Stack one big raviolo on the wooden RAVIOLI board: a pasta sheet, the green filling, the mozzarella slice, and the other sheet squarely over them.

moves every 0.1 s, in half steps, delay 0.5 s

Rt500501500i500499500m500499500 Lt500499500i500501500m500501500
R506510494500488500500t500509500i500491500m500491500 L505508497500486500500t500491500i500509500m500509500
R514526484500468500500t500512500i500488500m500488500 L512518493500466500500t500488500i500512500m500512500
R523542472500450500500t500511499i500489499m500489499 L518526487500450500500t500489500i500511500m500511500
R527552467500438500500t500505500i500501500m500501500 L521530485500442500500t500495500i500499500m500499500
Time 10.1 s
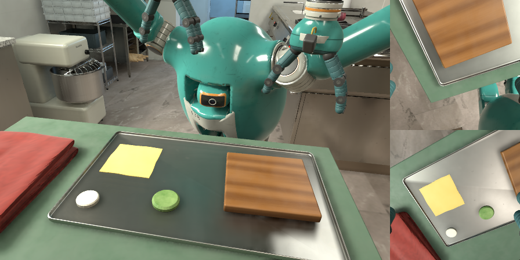C530 R485532407499600500584501445126t500425646i512574647m488574647e433496454 L556552379500600500416500554126t500575645i512426647m488426647e625509403

R528556466500434500500t500507502i500494501m500494501e514536458 L522530486500440500500t500493502i500506501m500506501e514500522
R528556466500432500500t500498500i500496500m500496500e515534460 L520530487500440500500t500502500i500504500m500504500e513504518
R529554463499432498500t500500499i500497499m500497499e517538459 L519532486498442501500t500500499i500503499m500503499e512506512
R529554463499432498500t500501499i500502499m500502499e518542461 L521532485500442500500t500499498i500501499m500501499e514512508
R528556466500432500500t500514501i500490501m500490501e521542461 L519530486500440500500t500490501i500507501m500507501e511508510
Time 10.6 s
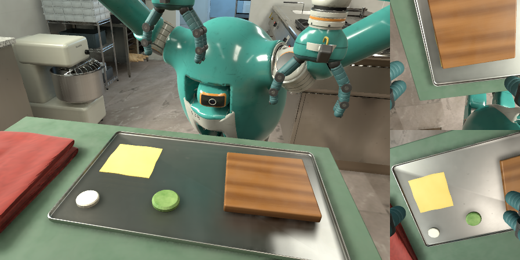C530 R488538403499600500595501470106t500438646i512561647m488561647e434499450 L559557377500600501404500529107t500562646i512438647m488438647e627509405

R528556466500432500500t500501500i500499500m500499500e523542465 L520530487500440500500t500477501i500518501m500518501e509506511
R530554465497432499500t500506501i500493501m500493501 L520530487500440500500t500498500i500503500m500503500e507502512
R530556465497432499500t500495499i500504499m500504499 L520530487500442500500t500508499i500493499m500493499e508506509
R528554466500432500500t500496499 L522530486500442500500e508504509
R528554466500432500500 L519532486500442500500i500494499m500494499e501494513
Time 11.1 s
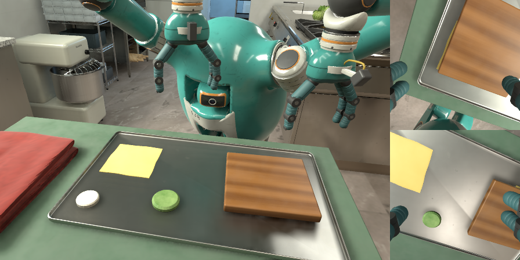C530 R496553393500600500595500532101t500441646i512559647m488559647e438510438 L564565374500600501403500474101t500560646i512442647m488442647e630510410

R530554465499432498500 L519532486500440500500e504498510
R528556466499432498500 L520530487500440500500e504504507
R525548468498440501500 L519526486500444500500e502498508
R521542473498450501500 L519526488500450500500
R513526483497466499500 L512518493500466500500
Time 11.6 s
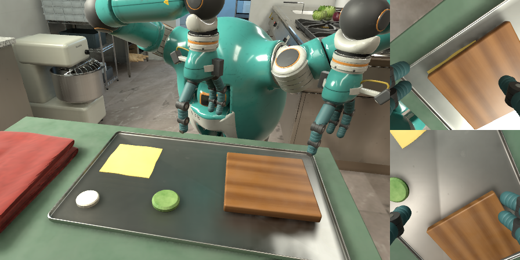C530 R504568384500600501557500582097t500442646i512557647m488557647e446521429 L570573370500600500431500427098t500558646i512443647m488443647e632511412

R506512494 L505508497499484498500
hold
hold
R500502500 L498504501
R502524499 L494524499
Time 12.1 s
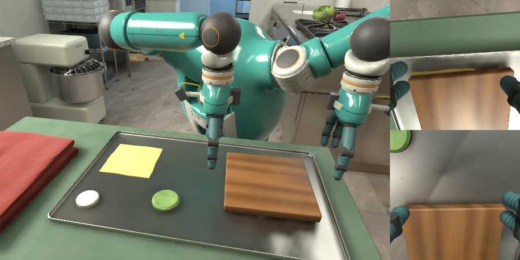C530 R511581375500600500507500600099t500441646i512558646m488558646e454531423 L575581367500600500475500403099t500559646i512442646m488442646e632510415

R503550498 L493550497501502502500
R508568498 L491570494
R512574497e506536491 L488574496
R517554497 L483554499
R520528497 L479530501
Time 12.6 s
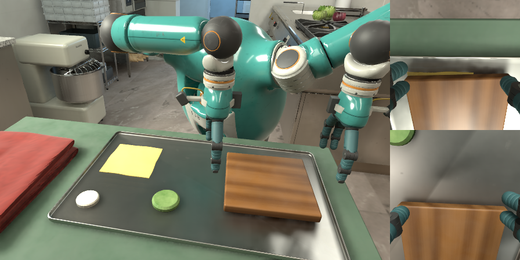C530 R511582375500600499504501600099t500441646i512558646m488558646e455532423 L575582367501600500479500402099t500559646i512442646m488442646e632509415

R522512498 L476512503
R522506498 L479504504
R520502497 L483502503
R519502500501500497500 L485502502499502503500
Rm500498501 Lt500501499
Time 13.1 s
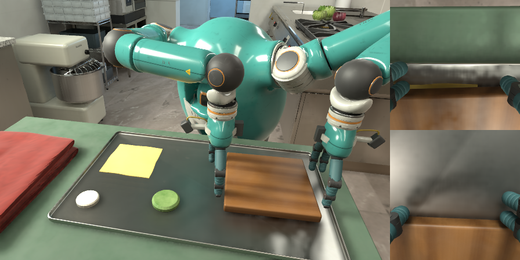C530 R514598374500600500504500600099t500441646i512558646m488558646e456541421 L572598366500600500478500402099t500559646i512442646m488442646e630513406

Rt500498500
R518498503 L485498502m500501501
R515486502t500497499m500497501 L482486504
R509472506m500497501 L476472507
R492468514t500497499 L460470515t500502500
R472476524m500497500 L442478524499504503500e497532457
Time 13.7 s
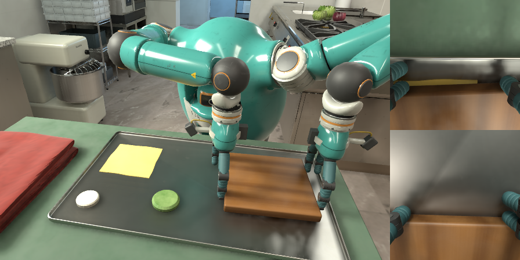C530 R515599374499600500505500600099t500443646i512558646m488560646e459542420 L570599366501600500479500402099t500558646i512442646m488441646e630514403

R459486530500502496500t500497500m500497500 L431488528e492552437
R455490530e439490519 L425494530
R453494531t500497500e439490523 L425496530500504504500
R453492531501502497500 L425496530m500500499
R452494529 L425496530500504504500m500499499
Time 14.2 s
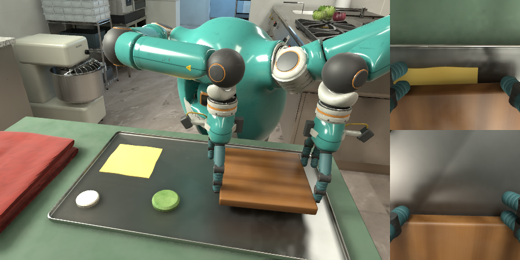C530 R512595376498600500505500600099t500442645i512558646m488559647e456540421 L566595368502600500478500402100t500559645i512442646m488442647e629515402

R451498530 L424498533
R451494530500502496500 L425496530
R457496529 L431500528499504503500t500499500
R470506521 L445510522t500499500
R488516512 L462518514
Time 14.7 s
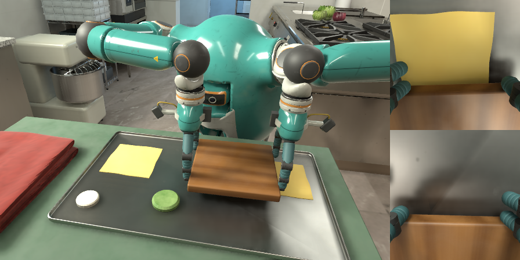C530 R495594384498600500507500600100t500441646i512558646m488558647e438538427 L550594375502600500477500403100t500560645i512442646m488443647e625531383

R503522505 L478522506m500499500
R510520501e501506497 L486522504500502504500t500501500
R513510499 Lt500501500
R513502499t500498499 L489502505
R513500499499500498500
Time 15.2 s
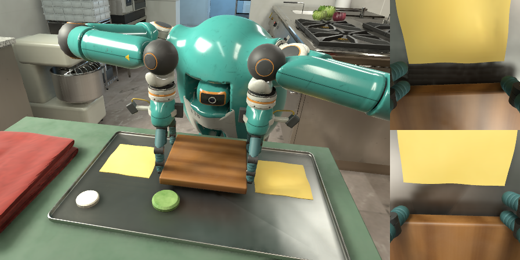C530 R481596391499600500508500600100t500441646i512558646m488558647e423540435 L535596381502600500475500403100t500559645i512442646m488442646e607551366

hold
hold
hold
hold
hold
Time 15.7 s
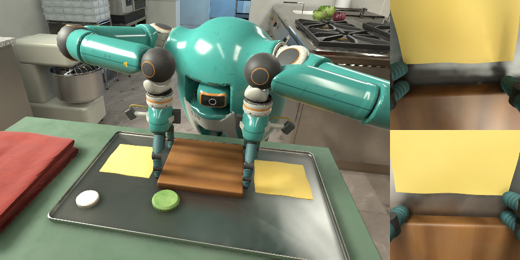C530 R480600391499600500508500600100t500441645i512558646m488558646e422541436 L534600382501600499475500403100t500559646i512442646m488442646e605555364

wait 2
R498496501t500506500i500494500m500493500 L500498500t500494500i500506500m500506500
R483486503t500512500i500487500m500487500 L511494498t500488500i500512500m500512500
R479456504i500487500m500487500 L517484497i500512500m500513500
R479432504t500508500i500488500m500488500 L520474497t500492500i500505500m500505500
R478430506500502500500t500505500i500488500m500488500 L517458497t500501500i500504500m500504500
R476444510500510500500t500505500i500488500m500488500e488466519 L511444495t500487499i500515499m500515499e507482503
R479464511500534500500t500506500i500488500m500488500e490480511 L506442491t500501500i500502500m500502500e503470505
R480480510502558499500t500508500i500495500m500495500e490478518 L502452485500504500500t500499500i500501500m500501500e502474503
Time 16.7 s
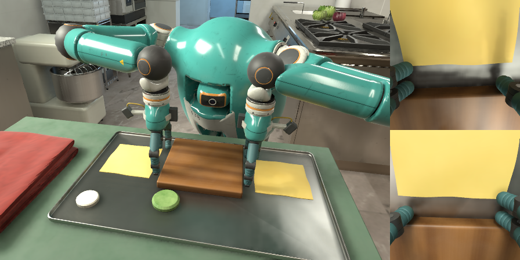C530 R478598392500600500508500600084t500448645i512549646m488550646e420541437 L536599382500600500475500403084t500551646i512450646m488449646e607553366

R481490512502570499500t500512500i500495500m500495500 L497466480500520500500t500504500i500494500m500494500e492490498
R480492513500572500500t500512500 L494478478500536500500i500496500e487500494
R478492514500572500500t500511498i500489498m500489498 L489482471499546498500m500497500e487492494
R476496515502574499500t500502500i500499500m500498500 L488488465499548498500e486498492
R474498516502574499500t500506499i500496499m500495499 L487492463500548500500e486504492
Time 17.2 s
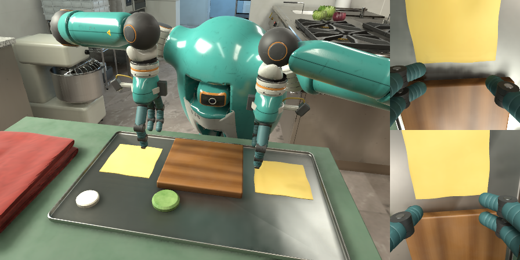C530 R473583394500600500525500597058t500458645i512532646m488532646e417533441 L539586380500600500474500403067t500544646i512460646m488460646e611546368

R474496516502572499500t500499501i500504501m500503501 L484494463500548500500e487496494
R476496515503572501500m500503501 L483494461498550501500e485490495
R474498516503572501500 L483494461498550501500e491488496
R474496516500572500500 L486494462500548500500e484496493
R474496516500574500500 L485494460498548501500e484496493
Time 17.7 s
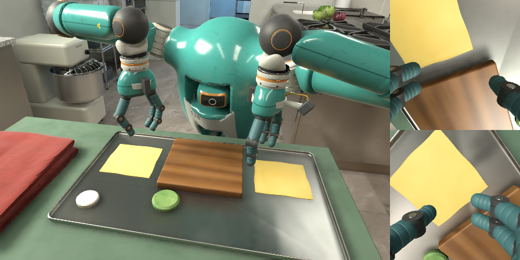C530 R467581397501600500580500560038t500471645i512525646m488526646e413529447 L536581372500600500442500419073t500546645i512455646m488455646e608545367

R474498516502572499500 L484496463498550501500e484498493
R476496515500572500500 L484492463498550501500e481496493
R474498516500572500500 L484494463500548500500e480500491
R476494515500572500500 L486492462498546501500e482492494
R476498515502570499500 L487494468497540499500e485492495
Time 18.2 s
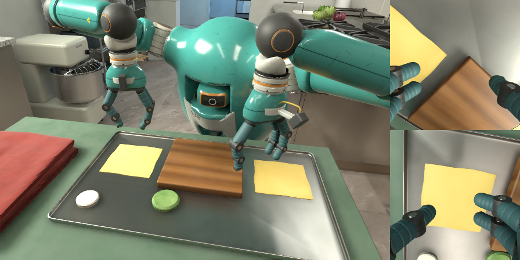C530 R460581402501600500600499496041t500470645i512528647m488528647e409525454 L532580362500600501412500453074t500546645i512455646m488455646e604543365

R478500514502564499500 L490498476499532498500
R486498508500540500500 L494498487500518500500
L499500494
hold
hold
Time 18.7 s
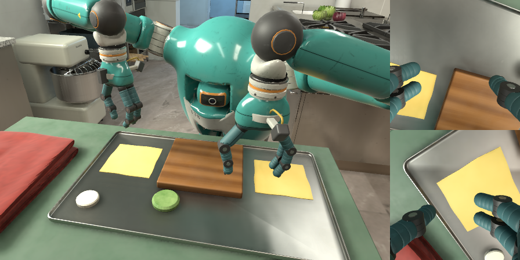C530 R453579406500600499576499435041t500470645i512528647m488528647e405522462 L528578352500600500400500495074t500546645i512455646m488455646e600542363

R500522500
R501544502
R503566501
R503574501
R501564502
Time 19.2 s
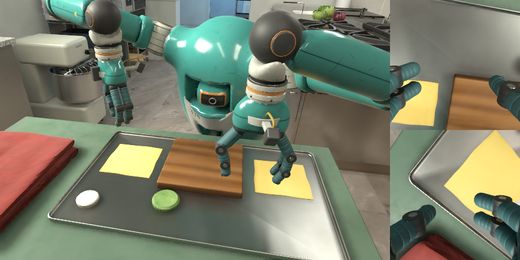C530 R451579407500600499558499419041t500470645i512528647m488528647e404521465 L527578349500600500400500506074t500546645i512455646m488455646e598542362

R500544500
R502532499
R501526502
R500514500
R500506500
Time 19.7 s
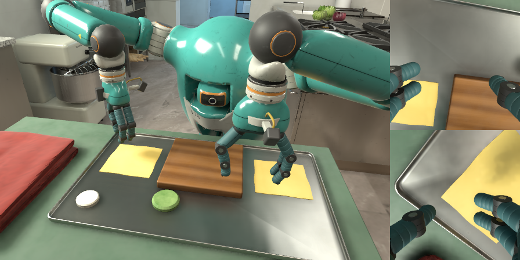C530 R451594408500600499558499419041t500470645i512528647m488528647e402527463 L527578349500600500400500506074t500546645i512455646m488455646e598542362

hold
hold
R500504500t500508500i500492500m500492500
R502506499t500511500i500488500m500488500
Rt500512500i500488500m500488500e506496494
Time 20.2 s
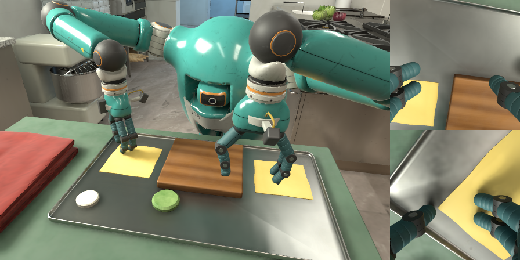C530 R452600407500600499559499419040t500470645i512528646m488528646e402531462 L527578349500600500400500506074t500546645i512455646m488455646e598542362

R500506500t500506499i500496499m500495499
Rt500518493i500486495m500486495
R498506501t500528485i500478490m500478490
R499504498t500526486i500478491m500478491
Rt500515492i500485494m500485494
Rt500511495i500489496m500489496
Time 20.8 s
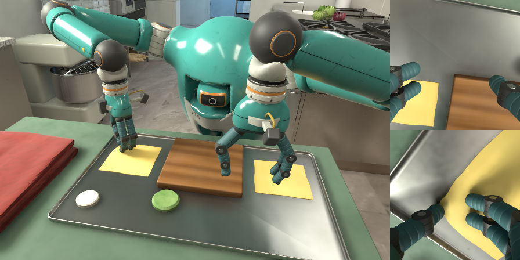C530 R452600407500600498559498419020t500481645i512518646m488518646e402530462 L527578349500600500400500506074t500546645i512455646m488455646e598543362

R500502500t500508497i500492497m500491497
Rt500505499i500494499m500494499
Rt500502500i500496499m500496499
Rt500500501i500498500m500499500 L500500500
Rt500498502i500500501m500500501
hold
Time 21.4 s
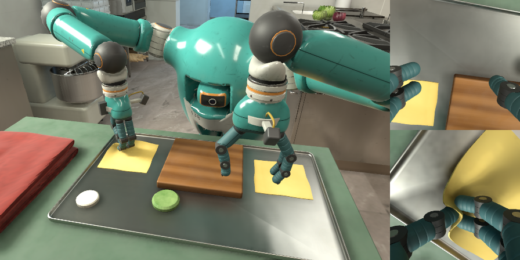C530 R452601407500600499559499419000t500495640i512508644m488508644e402530461 L527578349500600500400500506074t500546645i512455646m488455646e598543362

R502502499t500501501i500499500m500498500
R502500499i500498500
R500500500t500503499m500498499
R500496500t500503499i500497499m500497499
R503478498500492500500
R507454493500482500500
R514430489500470500500t500503499i500496499m500496499
R519412488500462500500
R520402487500460500500e524456493
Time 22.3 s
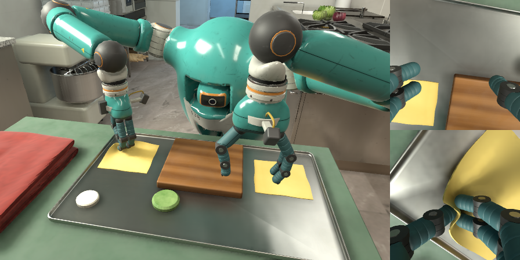C530 R452600407500600499559499419000t500493643i512508645m488508645e402530461 L527578349500600500400500506074t500546645i512455646m488455646e598543362

R520400487500458500500t500504499
R530406488500456500500
R540414489500454500500i500496498m500496498
R556432492500454500500t500504498i500495498m500495498
R571448494500454500500e546472465
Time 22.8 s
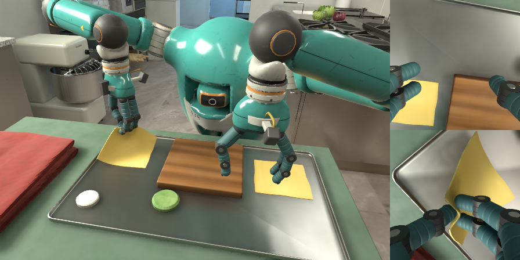C530 R456581404501600499578499438000t500493643i512508646m488507645e406522460 L527578349500600500400500506074t500546645i512455646m488455646e598543362

R586468499500456500500
R596484500500456500500
R600494502500458500500
R600500502500460500500
R603500503500460500500e569492455
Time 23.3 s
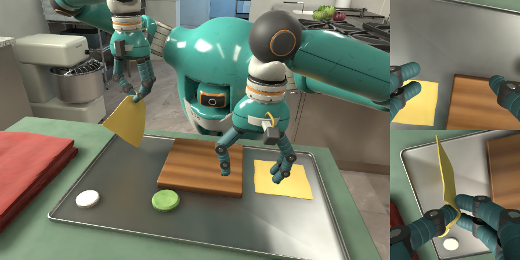C530 R467561402501600500596499472000t500494643i512508646m488508646e413516455 L527578349500600500400500506074t500546645i512455646m488455646e598543362

R603500503499460498500e572490460
R603500503499460498500e576494463
R603502503500458500500e581500464
R600500502500460500500e583502468
R593500502499462498500e579502475
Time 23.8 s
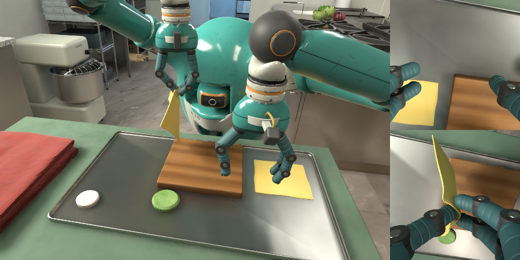C530 R493558402500600500599500512000t500493643i512508646m488507646e429513442 L527578349500600500400500506074t500546645i512455646m488455646e597543362

R574500502499470498500
R550502502499480498500
R524500501499490498500
hold
hold
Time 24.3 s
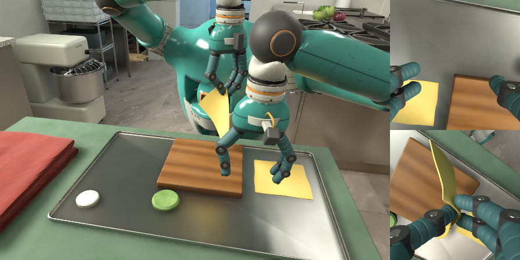C530 R520558403500600501588499548000t500493643i512508646m488507646e451511432 L527578349500600500400500506074t500546645i512455646m488455646e598543362

hold
hold
hold
hold
R488516491
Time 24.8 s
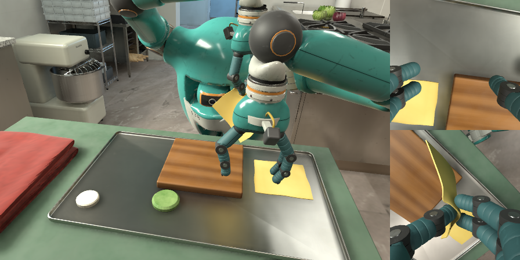C530 R529558403501600500581499559000t500493643i512508646m488507646e461512430 L527578349500600500400500506074t500546645i512455646m488455646e598543362

R477534481
R465548474
R458552470
R454552467e465526496
R454550467
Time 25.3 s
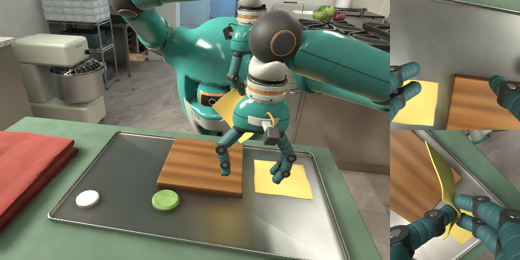C530 R529558403501600500581499559000t500493643i512508646m488507646e460512430 L527578349500600500400500506074t500546645i512455646m488455646e598543362

R453548465
R453550465
R453550465
R454550467
R455550469
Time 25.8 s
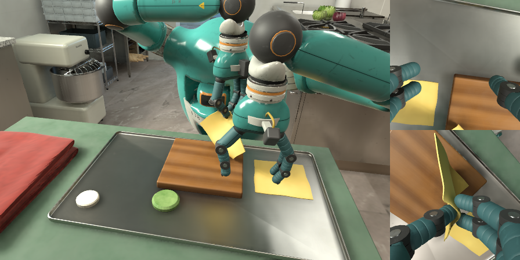C530 R519571395501600501581499559000t500493643i512508646m488507646e453519428 L527578349500600500400500506074t500546645i512455646m488455646e598543362

R458548470
R465540474
R475532482e489510502
R480528486498500501500e491508501
R484524489
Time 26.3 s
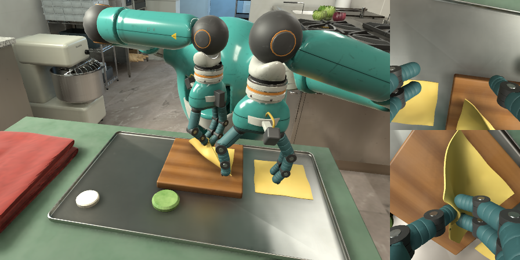C530 R506585386501600501581499559000t500493643i512508646m488507646e444528427 L527578349500600500400500506074t500546645i512455646m488455646e598543362

R491516494
hold
R499502498
hold
hold
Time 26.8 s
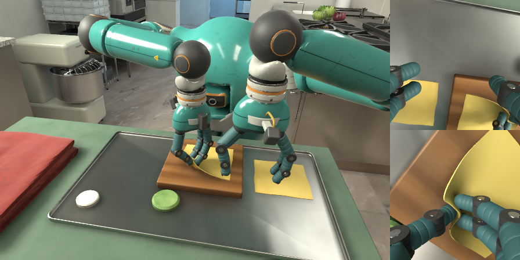C530 R498594381501600501581499559000t500493643i512508646m488507646e440534427 L527578349500600500400500506074t500546645i512455646m488455646e598543362

R495504496t500499500i500500499m500500499
R491504494t500490502i500509501m500509501
R491504494t500484502i500514501m500514501
R492504495t500485502i500514501m500514501
R493504497t500490501i500513501m500513501
R496504498t500493501i500511501m500511501
R495502496t500494501i500508501m500508501
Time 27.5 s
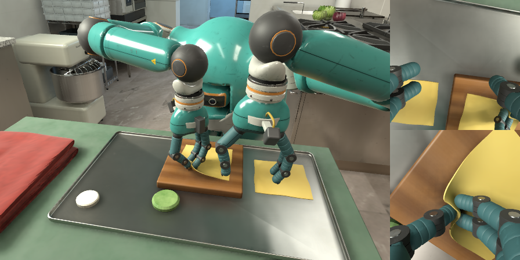C530 R497595380501600500581499559000t500493643i512508645m488508646e440535427 L527578349500600500400500506074t500546645i512455646m488455646e598543362

R495498496i500506501m500506501
R496476498t500496500i500504501
R494450499t500499500i500501501m500502501
R476430491t500502500i500496500m500497500
R455426483500498500500t500503500i500495500m500495500e491462515 L496500500
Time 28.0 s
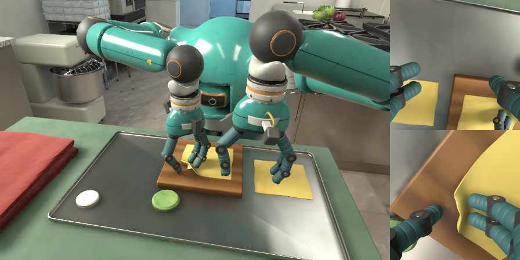C530 R495595378501600500581499559028t500477645i512523646m488523646e439536427 L527578349500600500400500506074t500546645i512455646m488455646e598543362

R429452473 L477500505e482490497
R408482465 L454498509e461482491
R397502462 L429496511e438484484
R394508462499498503500 L411498515e417488483
R395504459 L400496517e407476487
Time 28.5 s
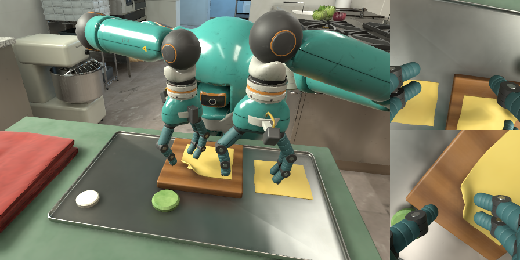C530 R493586377501600500581499559037t500473646i512527647m488528647e438532428 L527578349500600500400500506074t500546645i512455646m488455646e598543362

R397508462 L403498517e409476493
R397502462 L403494515500500500500
R403508464 L409500516
R420504469 L426498513
R445504480498498501500 L450498510
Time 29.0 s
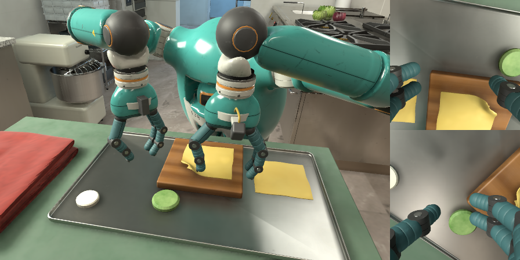C530 R469580368501600500580499560031t500476646i512523647m488524647e432530432 L513577351500600500400500506074t500546645i512455646m488455646e585539359

R473502491 L474498504
hold
hold
hold
L502526499
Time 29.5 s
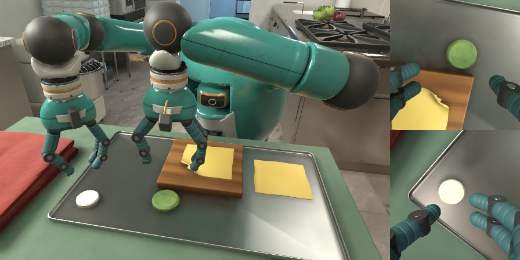C530 R443581359501600501580499560031t500476646i512523647m488524647e431534431 L489577355501600500400501506074t500546645i512455646m488455646e561536358

L503554498
L506578494
L507588493
L507576496
L503554498
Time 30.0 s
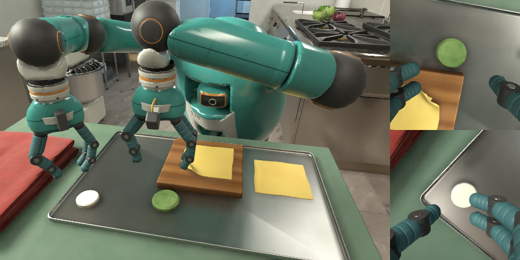C530 R440582358500600500579500561031t500476646i512523647m488524647e432535431 L485577356501600500400501506074t500546645i512455646m488455646e558536358

L502536499
L500530500
L500518500
hold
hold
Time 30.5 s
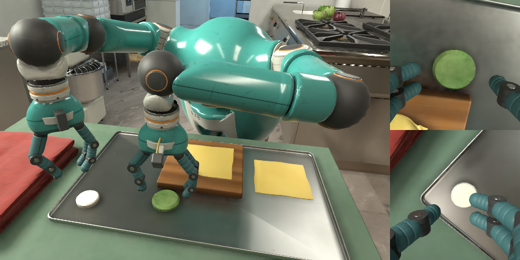C530 R440582358500600500579500561031t500476646i512523647m488524647e432535431 L487595355501600500400501506074t500546645i512455646m488455646e561546357

L500502500
L500506500
hold
Li500500501
R499500498 Lm500500501
hold
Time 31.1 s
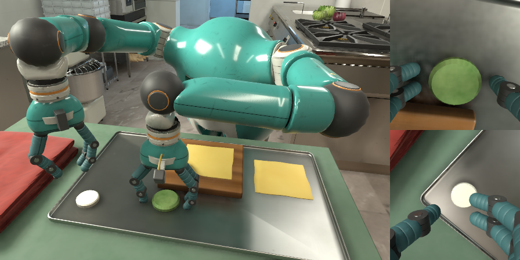C530 R440581358500600500579500561031t500476646i512523647m488524647e432535431 L487602355501600500400501506074t500546645i512455646m488455646e562549356

hold
L500506500
Rt500493502i500507502m500507502
Rt500477505i500523504m500523504
Rt500462503i500537502m500537502
Rt500459497i500538498m500538498
Rt500471495i500529495m500529495
Rt500484496
Ri500508498
Rt500498499
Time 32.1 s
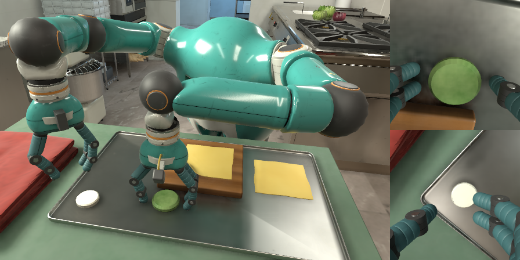C530 R440581358500600500579500561048t500467648i512532649m488532650e432535431 L487602355501600500400501506074t500546645i512455647m488455647e561549356

Rt500505500i500495500m500496500 Lt500496500i500504500m500504500
Rt500513500i500487500m500488500 L500504500t500488500i500512500m500512500
Rt500512500i500488500m500488500 L500502500
Rt500510500i500489500m500489500 L500500500t500499500i500502500m500501500
Rt500507500i500489500m500489500 Lt500495499i500504499m500504499
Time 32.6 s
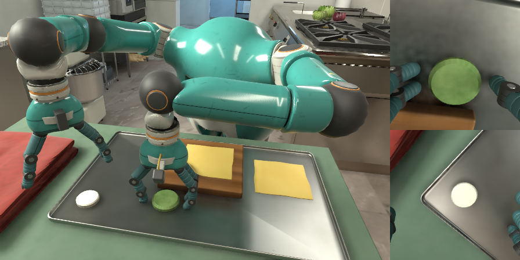C530 R440581358500600500579500561126t500424646i512573647m488573647e432535431 L487602355501600500400501506074t500546645i512455647m488455647e561549356

Rt500505500i500489500m500488500 Lt500491498i500507499m500507499
Rt500505499i500489500m500489500 Lt500489498i500508499
Rt500507499i500489496m500488496 Li500507500m500508500
Rt500508499i500488492m500488491 L500498500t500492499m500508499
Rt500509500i500494495m500494494 L501486502m500507499
